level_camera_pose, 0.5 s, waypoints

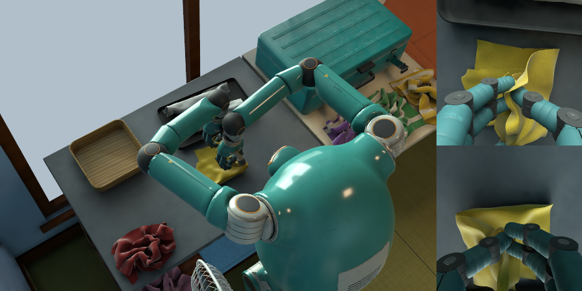R 70 1599 912, -3 100 -1, -86 -4 -52, 0, tips 0 -6 144, 12 3 145, -12 3 146. L 23 1597 997, -3 100 -1, 86 3 52, 0, tips 0 10 144, 12 -2 146, -12 -2 145. Base. Camera 2466, 2 85 52, 100 -2 0
R517900478497600499414496448000t500500500i500500500m500500500 L506899499497600499586503552000t500500500i500500500m500500500 B500500500

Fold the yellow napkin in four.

R513906475497600498414496448000t500521487i500485491m500481489 L501906496496600499585504552000t500476487i500520489m500517491
